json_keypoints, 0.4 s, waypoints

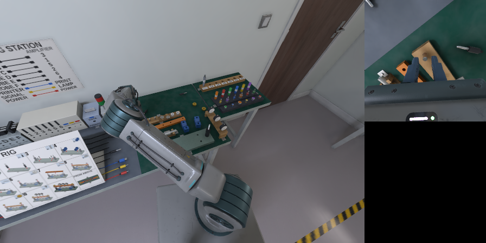R 611 332 60, 1 0 -100, 95 -30 0, 24. Base. Head -9 52. Camera -2 139 770, 61 -9 -78, -15 -99 0
{"arm": {"points": [609.9, 332.1, 180.0, 589.3, 338.8, 59.9, 631.7, 325.5, 60.1]}, "base": [0.0, 0.0, 0.000], "head": [-0.149, 0.900]}

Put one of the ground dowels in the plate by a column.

{"arm": {"points": [609.5, 332.6, 158.9, 589.1, 339.2, 38.8, 631.5, 325.8, 39.1]}, "head": [-0.146, 0.900]}
